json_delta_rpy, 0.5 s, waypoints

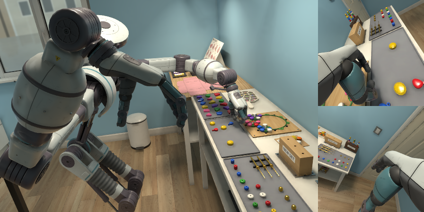R 476 -702 1299, 0 0 -100, 100 0 0, 119, tips 21 -14 152, 30 130 154, 6 130 155. L 765 44 900, 1 1 -100, -50 87 0, 14, tips 24 -34 133, 26 -82 135, 8 -54 92. Camera 611 -1231 1546, -19 91 -37, 98 15 -13

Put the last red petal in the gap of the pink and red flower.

{"right": {"position": {"x": 0.0, "y": 0.0, "z": 0.2}, "rotation": {"roll": -0.1, "pitch": 0.0, "yaw": 0.0}, "thumb": {"thumb_x": 0.0, "thumb_y": 0.1, "thumb_z": 0.0}, "index": {"index_x": 0.0, "index_y": -0.1, "index_z": 0.0}, "middle": {"middle_x": 0.0, "middle_y": -0.1, "middle_z": 0.0}}, "left": {"position": {"x": -100.8, "y": -3.8, "z": -16.0}, "rotation": {"roll": -0.1, "pitch": 0.8, "yaw": -18.5}, "grip": 0.11, "thumb": {"thumb_x": 0.2, "thumb_y": -0.4, "thumb_z": 0.0}, "index": {"index_x": 0.0, "index_y": -0.4, "index_z": -0.7}, "middle": {"middle_x": 0.0, "middle_y": 0.0, "middle_z": 0.1}}}
